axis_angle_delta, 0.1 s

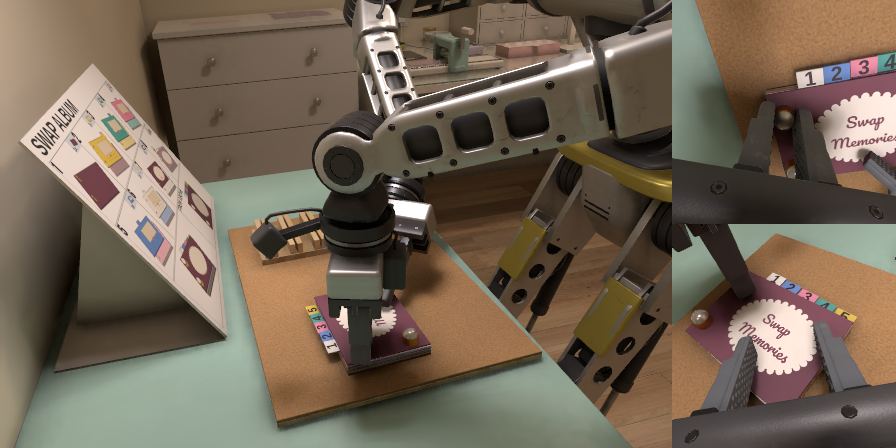R 488 165 41, 57 63 -53, 74 -67 0, 48. L 522 257 40, 0 0 -100, -38 -92 0, 17. Base. Camera 651 676 404, -23 -86 -45, -96 28 -5

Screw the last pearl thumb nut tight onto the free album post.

right position: -0.2 -0.1 -1.2; rotation: -0.71 0.70 0.07 1.7
left position: 0.1 0.1 -0.1; rotation: -0.65 0.76 0.01 0.2; gripper: 0.0
base: 0.0 0.0 0.0
